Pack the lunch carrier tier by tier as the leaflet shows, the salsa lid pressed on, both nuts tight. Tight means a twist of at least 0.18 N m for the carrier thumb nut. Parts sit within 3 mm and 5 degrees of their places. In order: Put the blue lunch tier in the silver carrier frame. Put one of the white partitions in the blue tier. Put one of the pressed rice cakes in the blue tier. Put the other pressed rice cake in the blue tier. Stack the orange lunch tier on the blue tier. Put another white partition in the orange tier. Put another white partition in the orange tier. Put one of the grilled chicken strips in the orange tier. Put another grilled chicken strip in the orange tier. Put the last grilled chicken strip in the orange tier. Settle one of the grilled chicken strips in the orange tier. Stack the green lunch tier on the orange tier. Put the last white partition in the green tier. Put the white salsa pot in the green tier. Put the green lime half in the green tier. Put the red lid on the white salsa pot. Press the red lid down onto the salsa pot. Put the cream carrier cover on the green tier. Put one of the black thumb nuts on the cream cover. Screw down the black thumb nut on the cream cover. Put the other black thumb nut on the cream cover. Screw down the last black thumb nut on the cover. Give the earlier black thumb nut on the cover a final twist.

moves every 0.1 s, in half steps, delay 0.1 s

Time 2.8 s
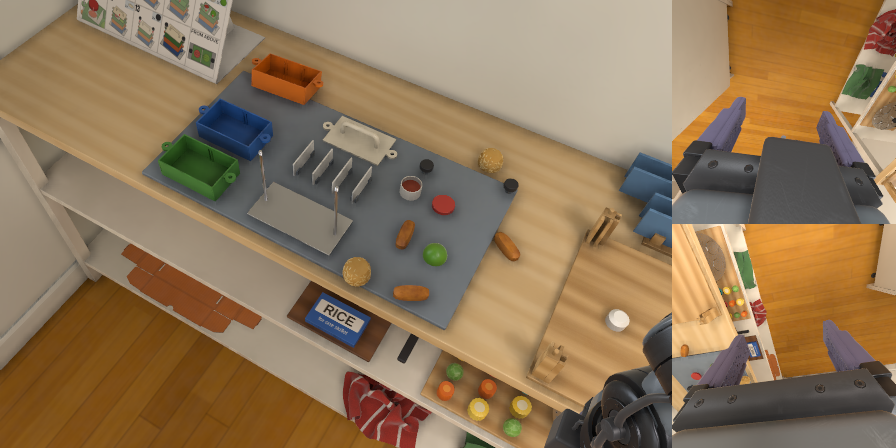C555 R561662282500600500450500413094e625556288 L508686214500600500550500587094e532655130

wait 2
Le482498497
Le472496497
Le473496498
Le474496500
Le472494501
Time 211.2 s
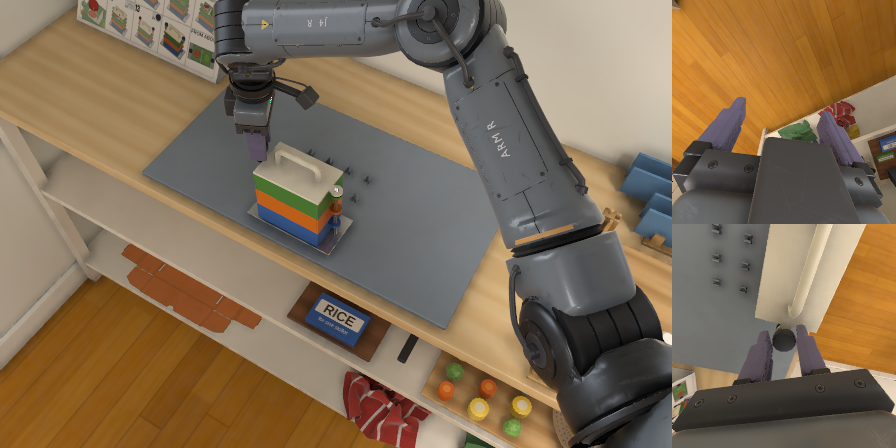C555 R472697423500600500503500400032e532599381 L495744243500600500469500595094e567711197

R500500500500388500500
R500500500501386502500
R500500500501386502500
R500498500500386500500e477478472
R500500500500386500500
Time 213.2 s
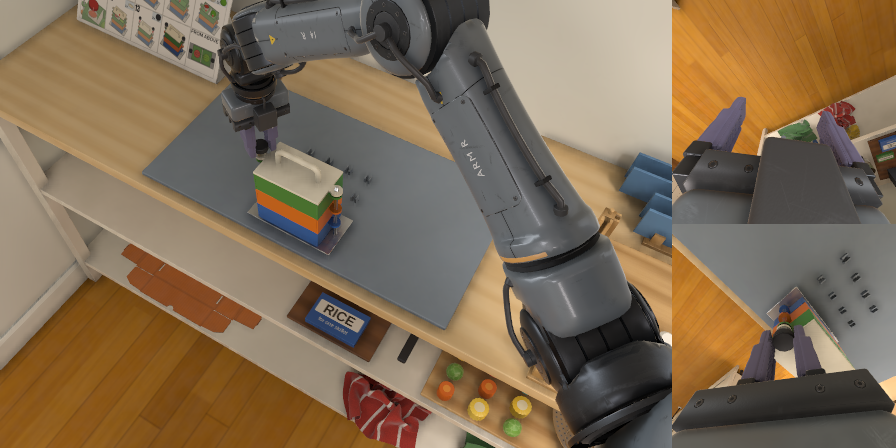C555 R472697423499600500590501543026e522589369 L495744243500600500469500595094e567711197

R500500500500608500500
R500500500500612500500e516512518
R500500500500610500500
R500500500500610500500
R500500500498610501500
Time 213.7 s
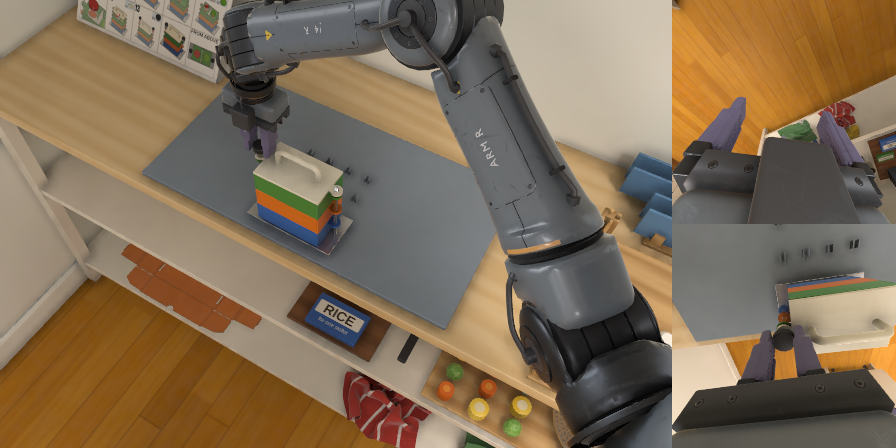C555 R472697423500600500583501444026e527592375 L495744243500600500469500595094e567712197

R500500500498610501500
R500500500497610499500
R500500500497610499500
R500500500498610501500e509524518
R500500500498610501500
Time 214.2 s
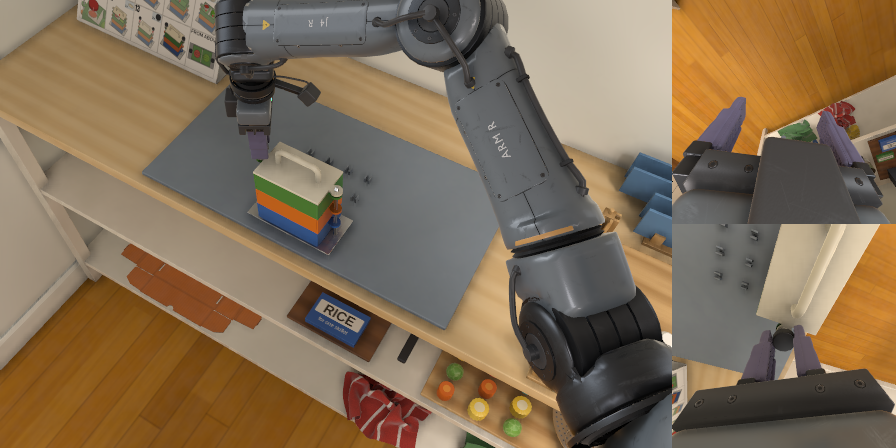C555 R472697423500600500490500401026e532600381 L495744243500600500469500595094e567712197

R500500500497612499500
R500500500497612499500
R500500500498610501500
R500500500498602501500
R500500500498562501500
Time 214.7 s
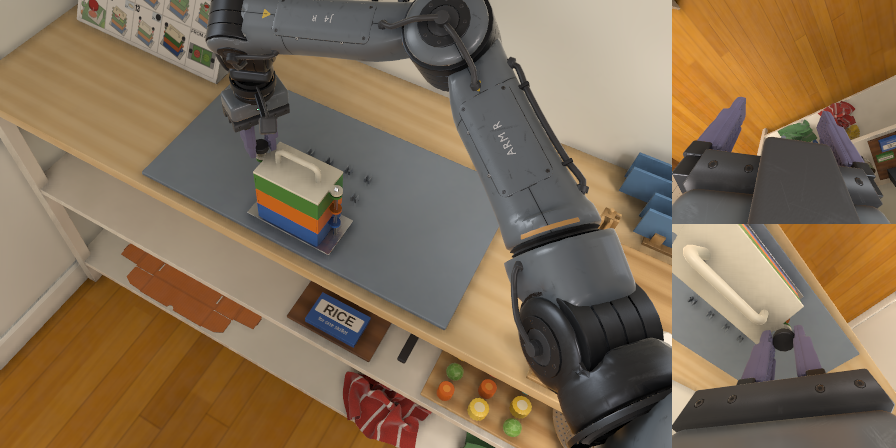C555 R472697423500600500408500461026e535608386 L495744243500600500469500595094e567711197

R499500498500520500500
hold
hold
R500500500498500501510
R500500500498500501506
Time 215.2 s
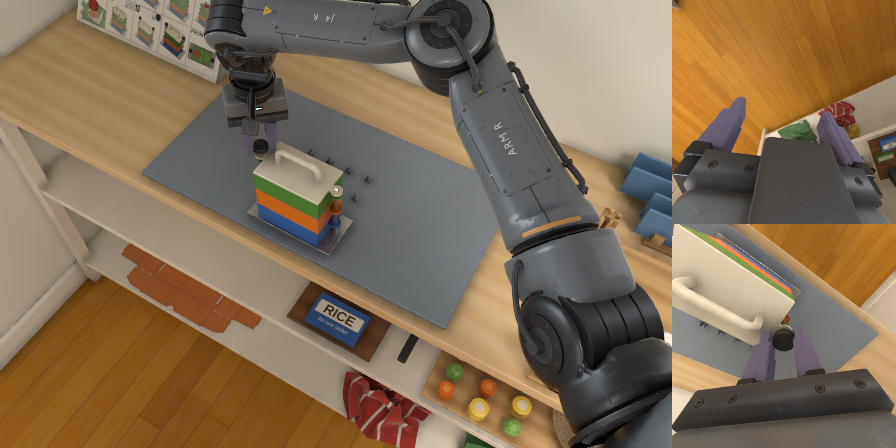C555 R472697423500600500402500478026e535611387 L495744243500600500469500595094e567711197

hold
hold
hold
hold
hold
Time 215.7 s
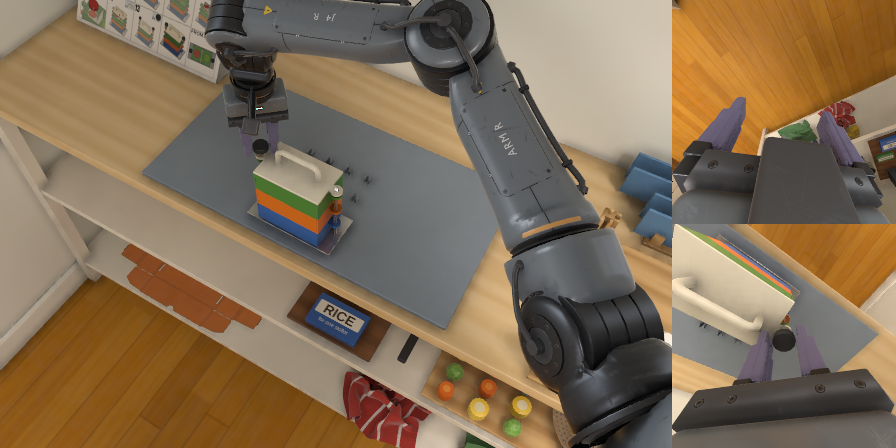C555 R472697423500600499402499479032e535611387 L495744243500600500469500595094e567711197

hold
R500498500e501490497 L500498500
R500490500e499482498 L500488500e500490500
R500478500e500476500 L500476500e500478500
R500466500e500466500 L500468500e500466500
R500456500e500458500 L500458500e499460498
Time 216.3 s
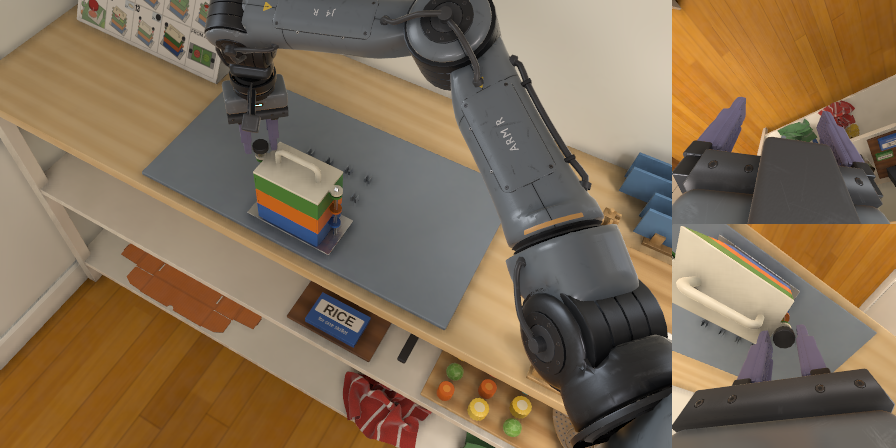C555 R472694423499600499402499478032e535607387 L495741243500600500469500595094e567709197

R500448500e499454498 L500450500e496458498
R500454500e500458500 L500454500e497460499
R500462500e500462500 L500460500e500460500
R500464500e500462500 L500462500e501460502
R500460500e500460500 L500460500e500460500
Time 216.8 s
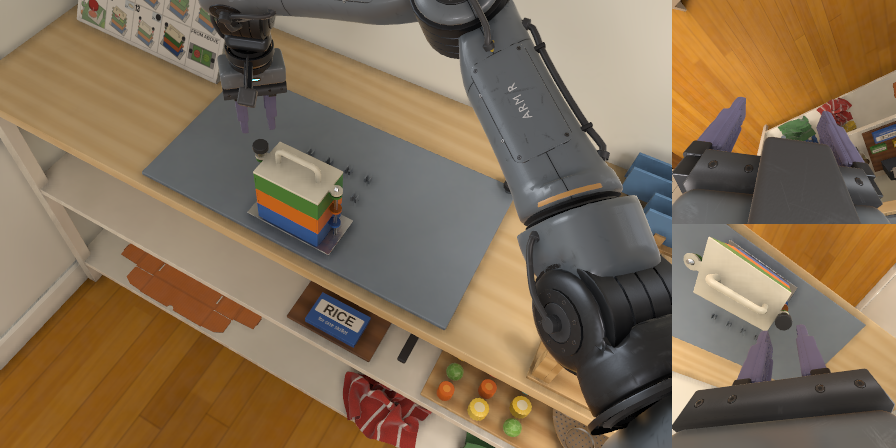C555 R472681423499600499402499478032e535596386 L495729243500600500469500595094e566698197

R500458500e500460500 L498460501e500460500
R500458500e500458500 L500458500e500460500
R500460500e500458500 L500458500e500460500
R500464500e500462500 L500464500e500460500
R500460500e500462500 L500462500e500460500
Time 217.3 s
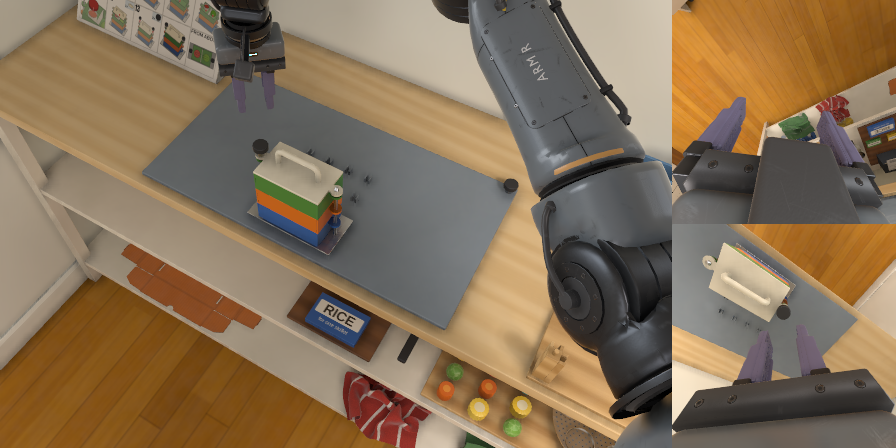C555 R472670423499600499402499478032e535584386 L495717243500600500469500595094e566686197

R500460500e500460500 L500460500e500460500
R500460500e500460500 L500460500e500460500
R500460500e500460500 L500460500e500460500
R500462500e500462500 L500462500e500460500
R500464500e500462500 L500464500e501460502
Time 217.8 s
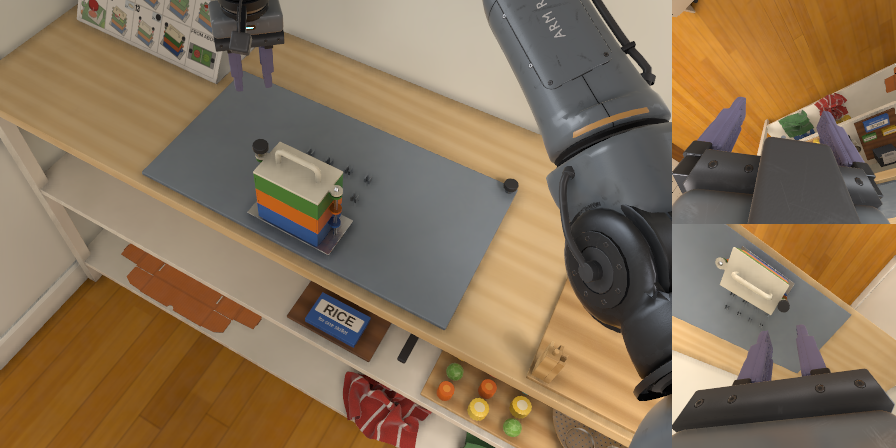C555 R472659423500600499402499478032e535573386 L495706243500600500469500595094e566675197

R500470500e501464502 L500470500e504462502
R500480500e499474503 L500480500e504470502
R500492500 L500492500e503486501
hold
hold
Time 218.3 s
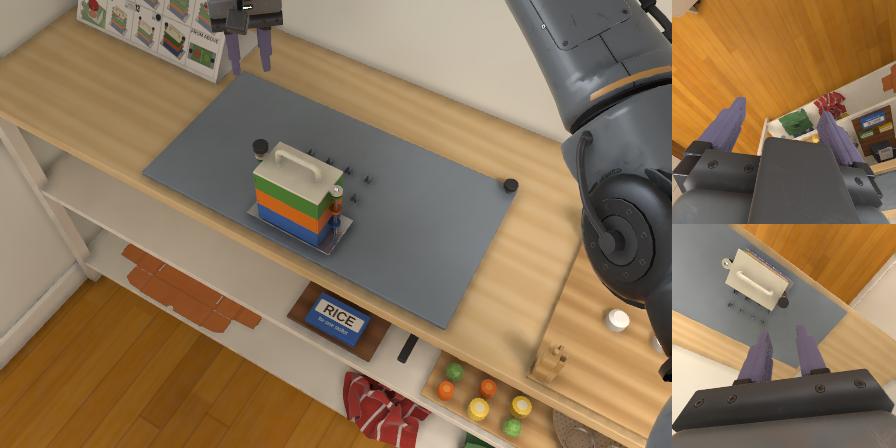C555 R472652423500600499402499478032e535565387 L495700243500600500468500595094e567666197

hold
L500498500
R502500499500498500511
R513506501502486499500
R528516503502472499500
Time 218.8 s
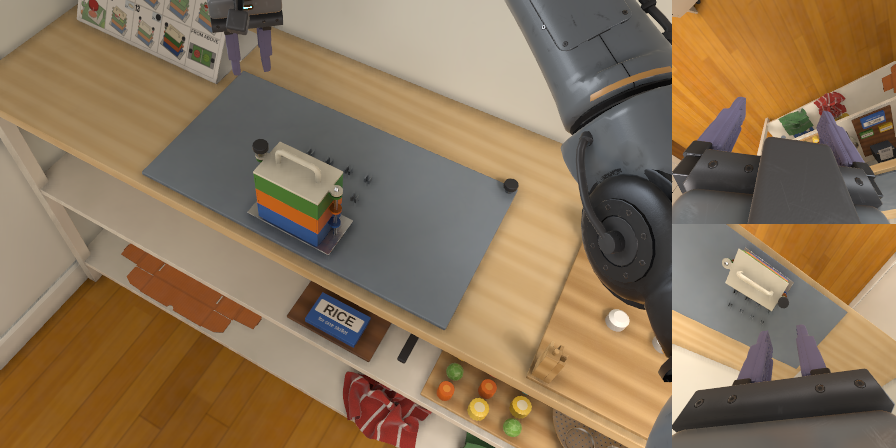C555 R472652423500600499402499478032e535565387 L495699243500600500469500595094e567667197

R547528503500454500500
R565538506500438500500
R578544507500426500500
R584548505498420501500
R587550506498420501500
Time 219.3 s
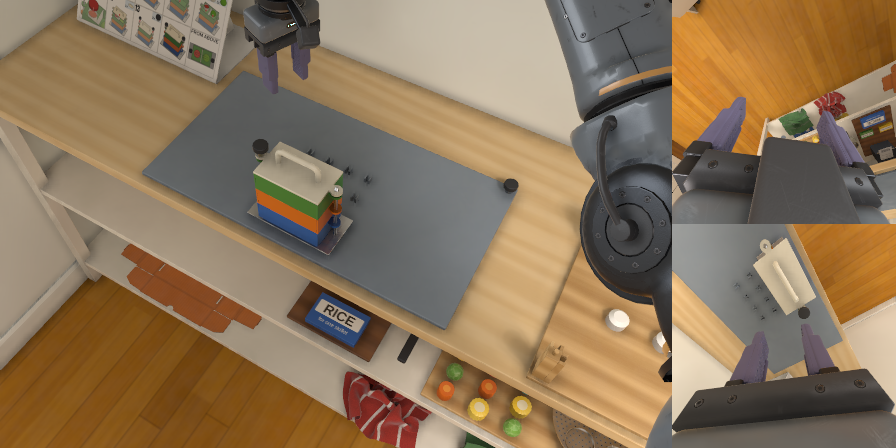C555 R487661425500600500425500434043e546560388 L495699243500600500469500595094e567667197

R587550506500418500500
R585550507501418502500e521474491
R585548507501418502500
R587548506502418499500
R584550505500418500500
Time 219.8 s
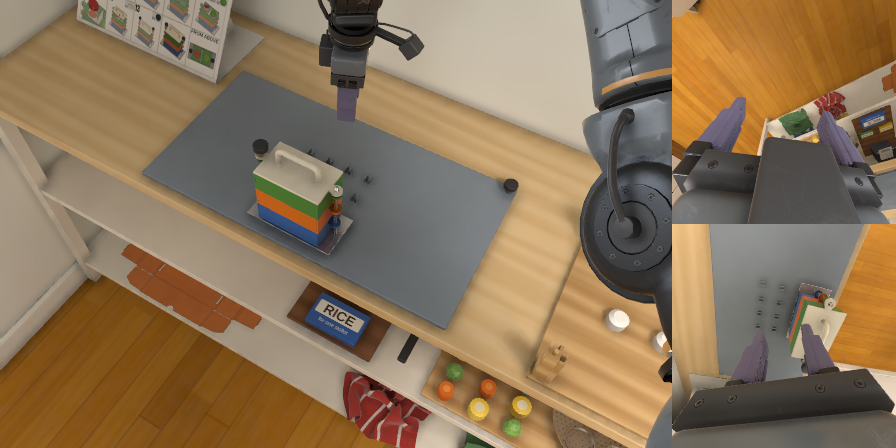C555 R511675426499600500495500400043e554553387 L495699243500600500469500595094e567667197

R584550505500418500500
R585548507500418500500
R585548507500418500500
R584550505501418502500
R585550507501418502500
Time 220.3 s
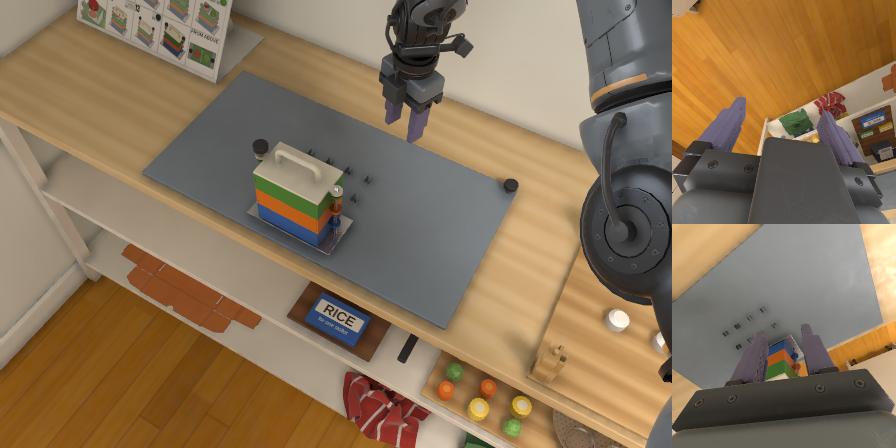C555 R535689428500600499568499427043e553555387 L495699243500600500469500595094e567667197

R585550507500418500500
R585550507503418501500
R584550505501418502500
R585548507500418500500
R584548508502416499500e469590511
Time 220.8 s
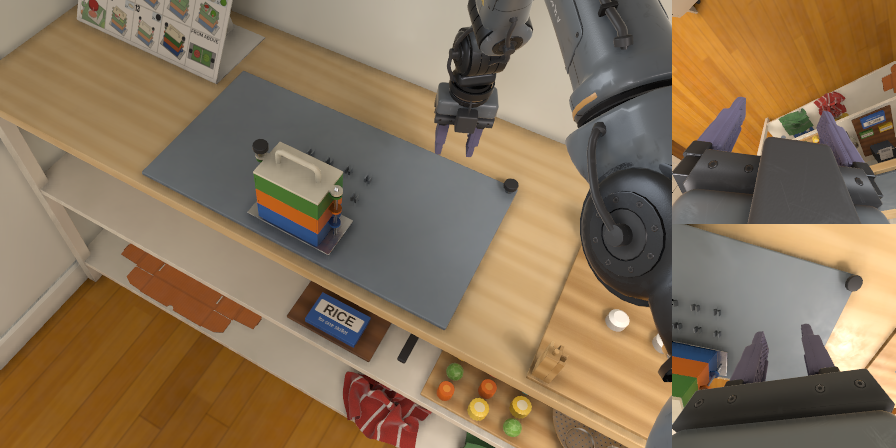C555 R559703429499600499600501498043e548568391 L495699243500600500469500595094e567667197

R583550506503416501500e463612505
R584550505501418502500e480626499
R580546503500426500500
R576544503500432500500
R552534503501450502500e529564498
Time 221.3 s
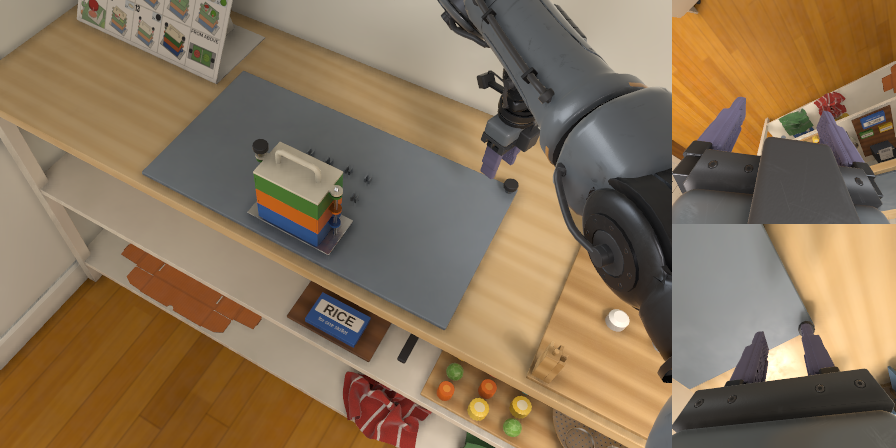C555 R582717431500600500572500569043e543597392 L495699243500600500468500595094e567667197

R533520503501468502500e526532500
R517508504500484500500e518512503
Re506502501
hold
hold
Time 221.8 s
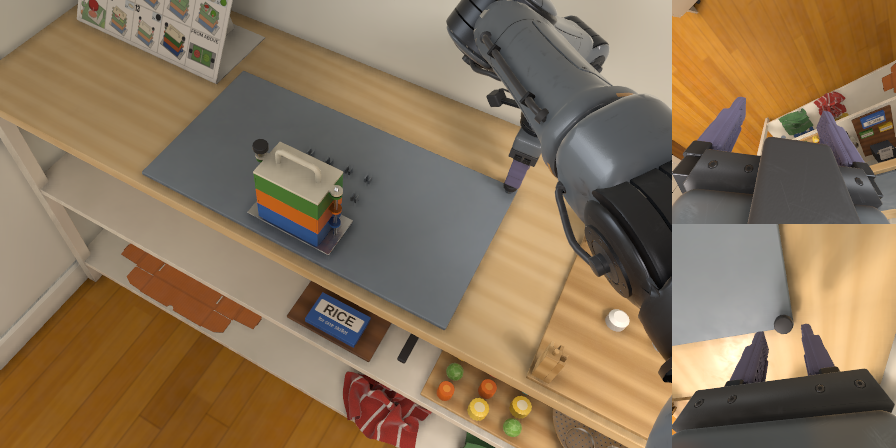C555 R591722432500600500550500587043e548607392 L495699243500600500469500595094e567667197

R497520499
R494540502
R494546499
R500538500
R501520502
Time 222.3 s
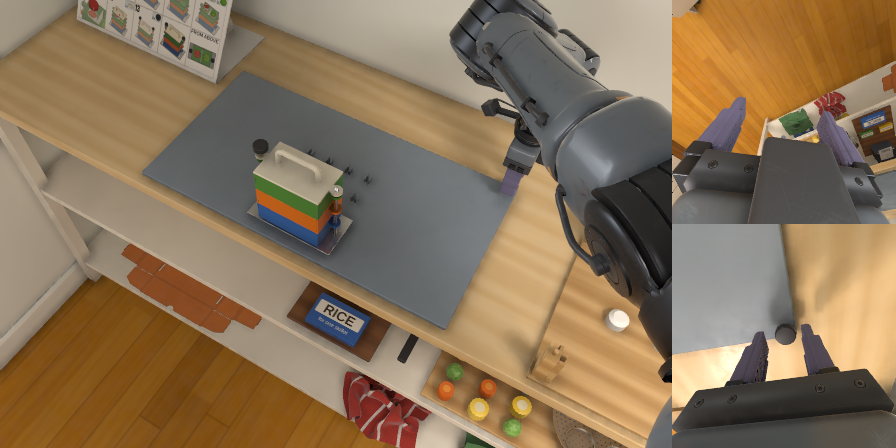C555 R590729432500600499550501587043e550611391 L495699243500600500469500595094e567667197

R500506500
hold
R500500500500500500460
R500500500500500500460
R500500500500500500460
hold
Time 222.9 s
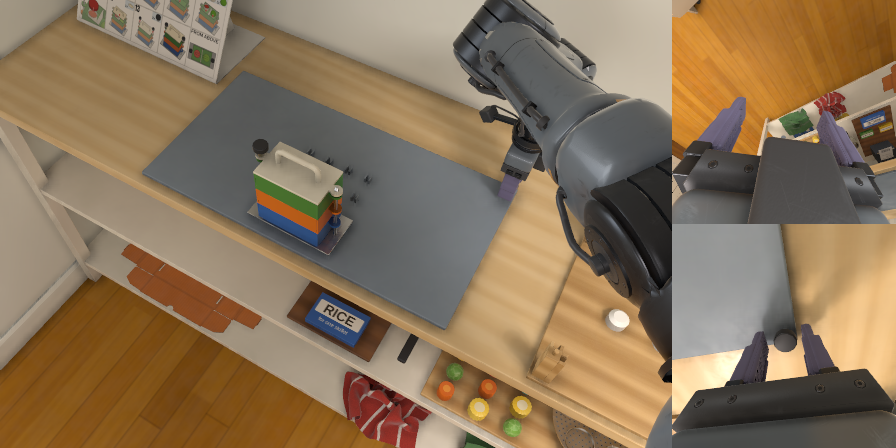C555 R590732432500600500550500587043e552614391 L495699243500600500469500595094e567667197

hold
R500500500500500500469
hold
hold
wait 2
R500480500
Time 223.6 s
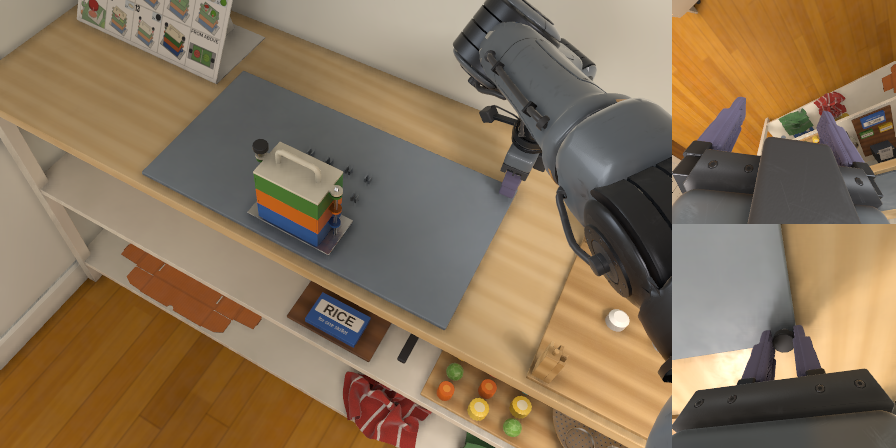C555 R590732432500600500550500587026e551614391 L495699243500600500469500595094e567667197

R498462501502498499500
R487458499502488499500
R476462492500474500500
R460466485498458501500
R442470480500444500500
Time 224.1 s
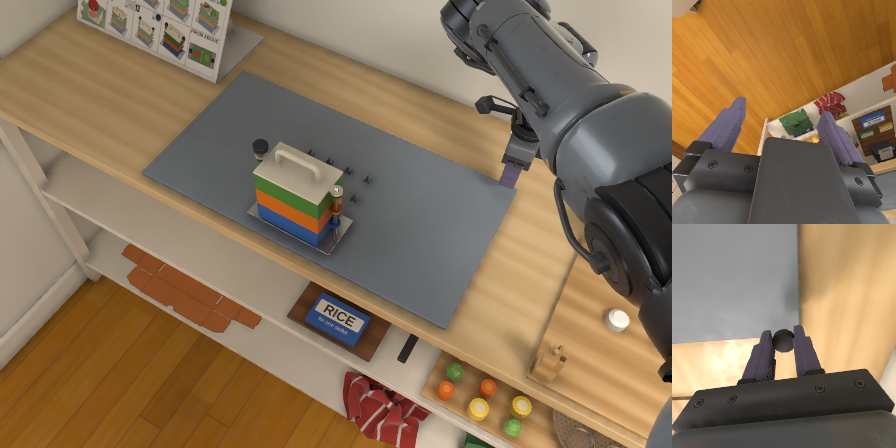C555 R586722430500600501537499593026e546605392 L495699243500600500469500595094e567667197

R428470477499434498500
R422466474499426498500
R422464474500422500500
R422464474500422500500
R421466473499422498500
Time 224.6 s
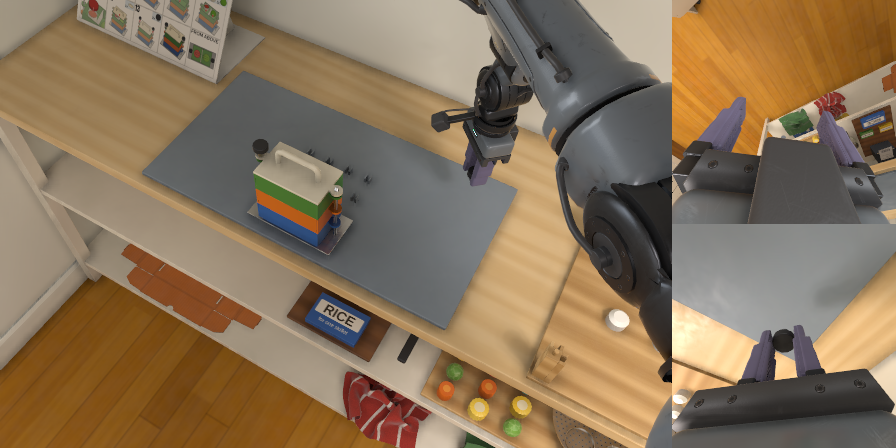C555 R566713424500600501470499595026e538583391 L495699243500600500469500595094e567667197

R422466474499422498500
R422464474500422500500
R422464474500424500500e484446479
R422466474499424498500
R422466474499422498500
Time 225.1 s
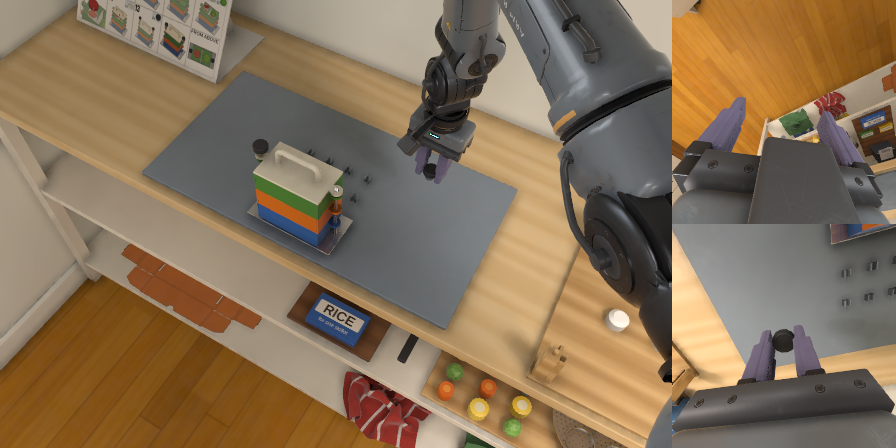C555 R544703416500600501413499549026e533566386 L495699243500600500469500595094e567667197

R422466474500422500500
R421464473498424501500
R421464473499422498500
R424466475500424500500
R439472482500440500500e456482462
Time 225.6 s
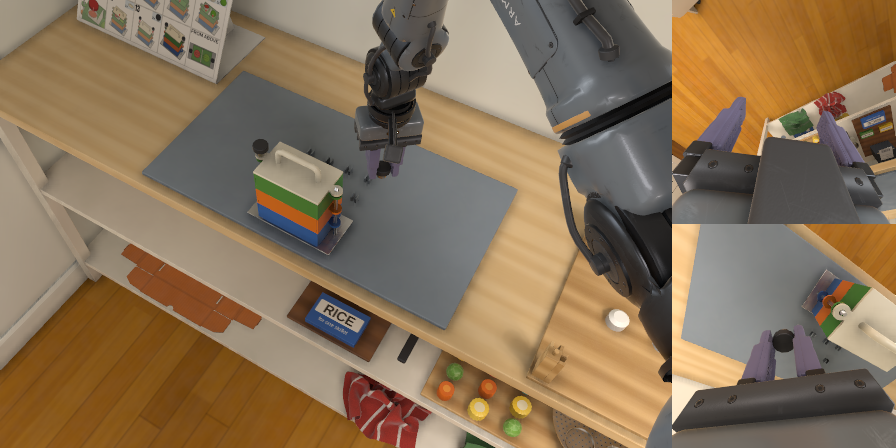C555 R521693409500600500403500476026e525555378 L495699243500600500469500595094e567667197

R455480486500456500500e428500447
R461484487500464500500e407518434
R461484487500464500500e405532426
R461484487498462501500e410546422
R468492487498466501500e425554432
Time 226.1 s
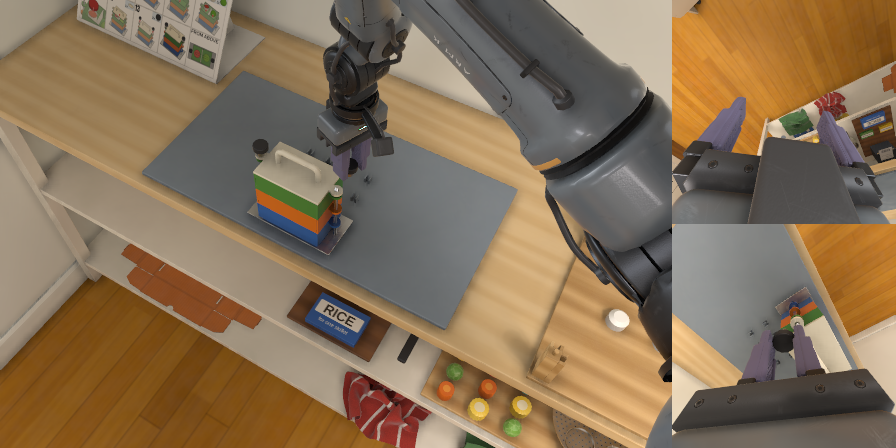C555 R509688405500600501422500438026e504556361 L495699243500600500469500595094e567666197

R480510491500480500500e457546463
R491520497500492500500e484528489
R498512501e496514500
hold
hold
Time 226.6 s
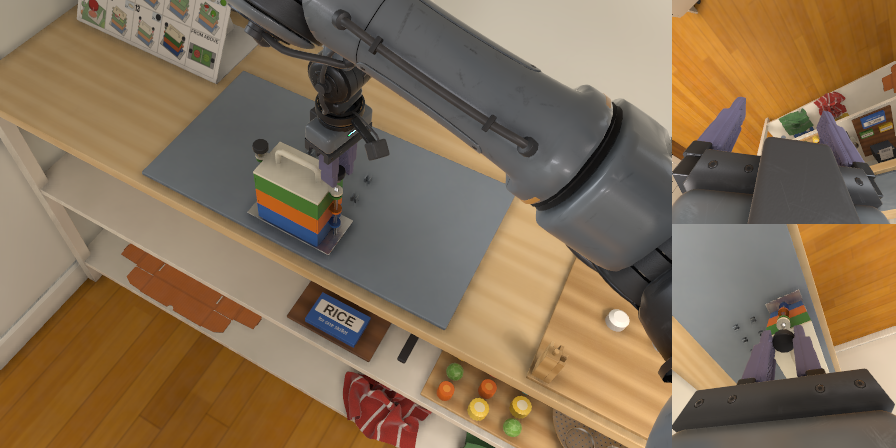C555 R505690404500600500431500428026e493566352 L495699243500600500469500595094e567667197

hold
R500502500500498500500
R500506500
R500508500
R501510502
R501512502
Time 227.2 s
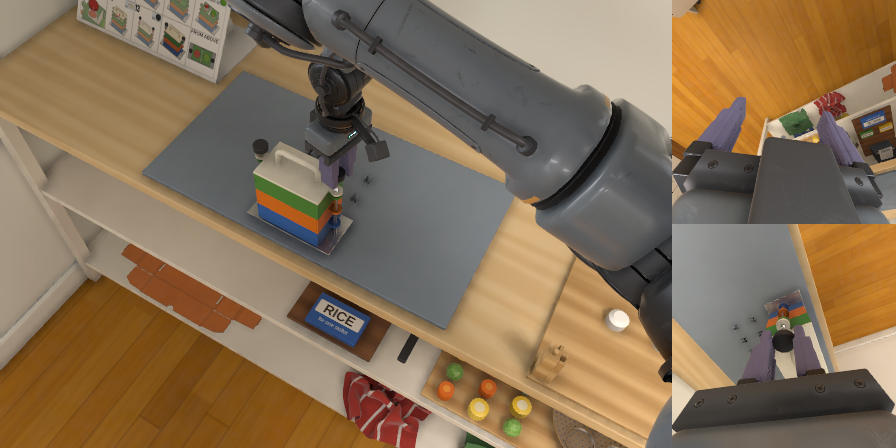C555 R505691403500600500432500427026e493567352 L495699243500600500469500595094e567667197

R501510502
R500510500
R500512500
R500512500
R500510500
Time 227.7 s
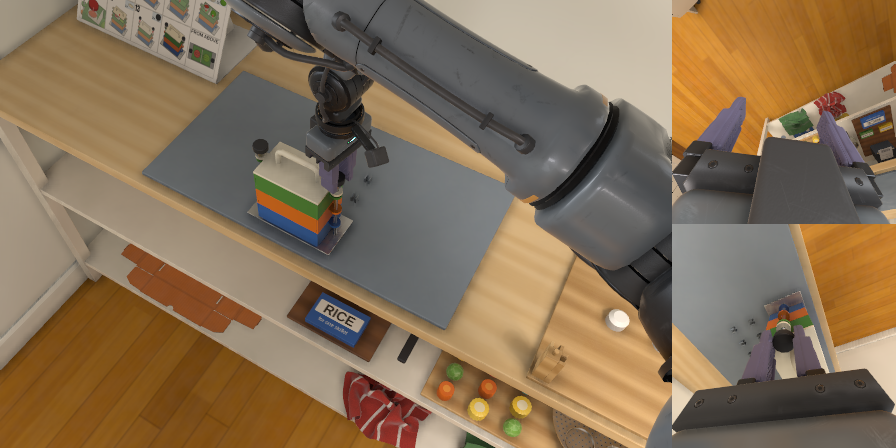C555 R505694404500600500432500427026e493569354 L495699243500600500469500595094e567667197

R500510500
R500510500
R500506500
R500500500
hold
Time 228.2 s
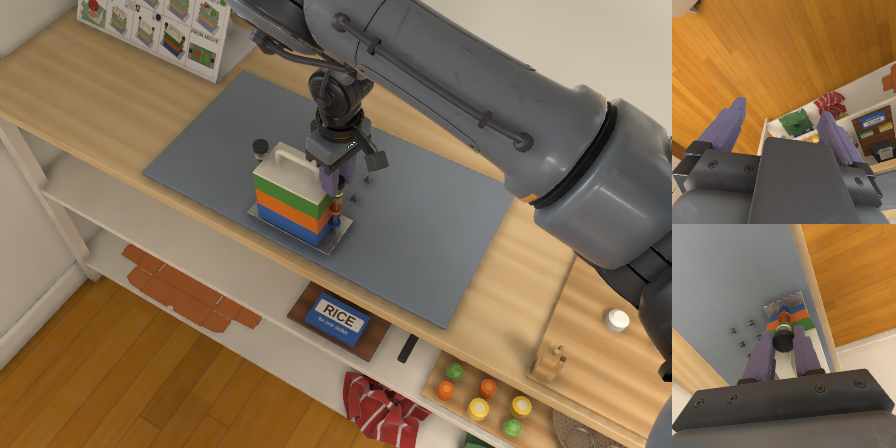C555 R505696404500600500432500427026e494570355 L495699243500600500469500595094e567667197

hold
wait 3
R500500500500544500505e524472523
R500500500500588500500
R500500500500604500500
R500500500500608500500
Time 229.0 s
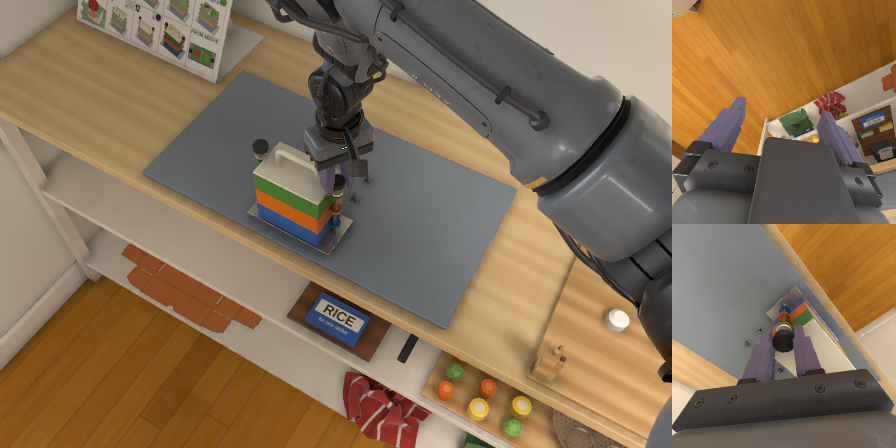C555 R505696404500600500407500463026e498565359 L495699243500600500469500595094e567667197

R500500500500610500500e532478527
R500500500500610500500
R500500500500612500500e532486527
R500500500500612500500
R500500500500610500500
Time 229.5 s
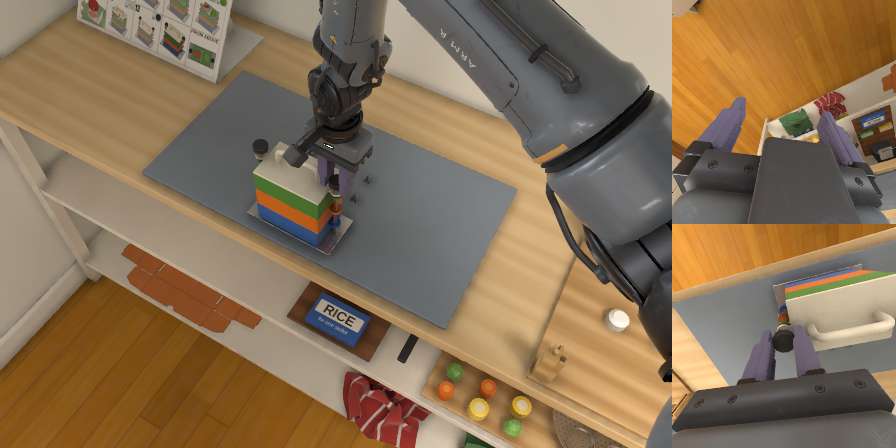C555 R505696404500600500423500564026e507559366 L495699243500600500469500595094e567667197

R502500499498612501500e535490525
R502500499501612502500
R502500499500610500500
R502500499500612500500
R502500499500612500500
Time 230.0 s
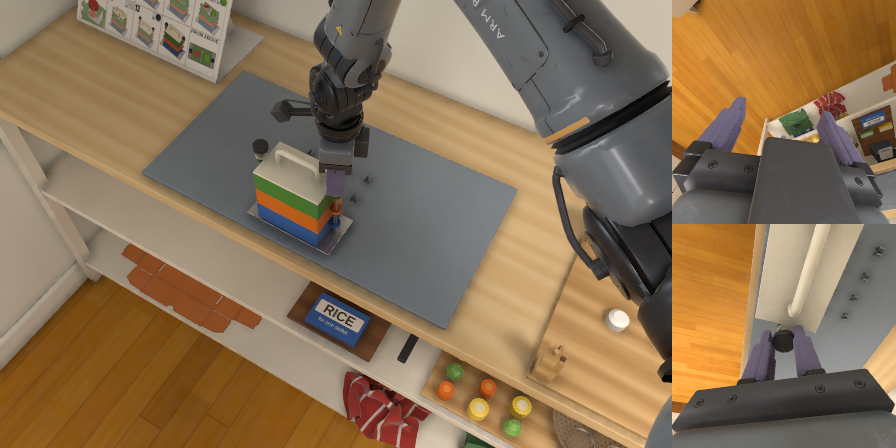C555 R505696404500600500520500598026e517557373 L495699243500600500469500595094e567667197

R502500499500612500500e529500519
R502500499500612500500
R502500499498610501500
R502500499498612501500
R501500497500612500500e523504514
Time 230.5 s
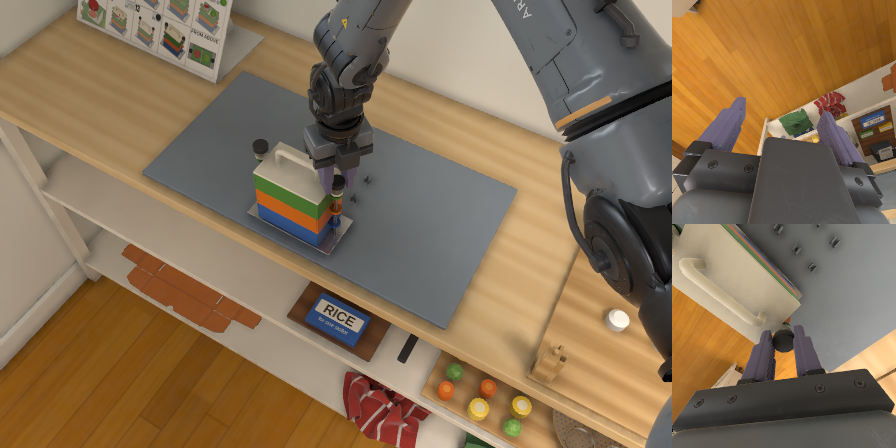C555 R505696404500600500596500528026e526557379 L495699243500600500469500595094e567667197

R501500497500612500500
R501500497498610501500
R501500497498612501500
R499500498498612501500
R499500498498612501500
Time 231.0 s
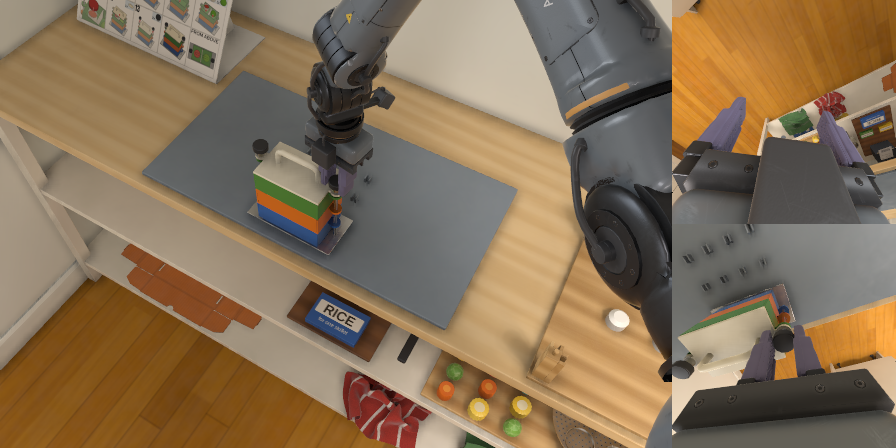C555 R505696404500600500570500428026e534558384 L495699243500600500469500595094e567667197

R499500498500610500500
R499500498500610500500
R500500500498612501500e514508507
R500500500498612501500
R500500500500612500500
